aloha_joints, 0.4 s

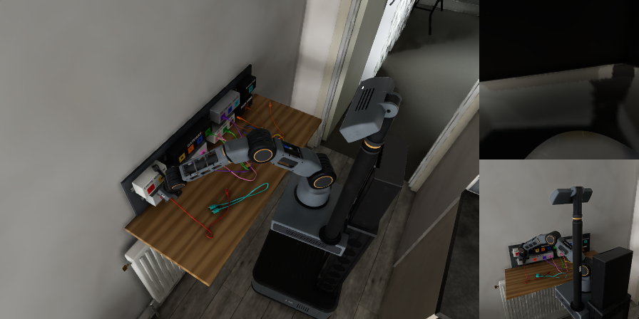R joints -32 46 72 -22 45 55, 617 292 987, 42 -5 -91, -15 -99 -1, 11. Torso joints 528. Base. Camera 33 859 2099, 26 -59 -76, -91 -40 0
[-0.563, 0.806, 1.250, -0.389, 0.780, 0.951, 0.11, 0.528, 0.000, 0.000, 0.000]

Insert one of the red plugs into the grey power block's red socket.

[-0.563, 0.807, 1.248, -0.385, 0.780, 0.947, 0.25, 0.528, 0.000, 0.000, 0.000]
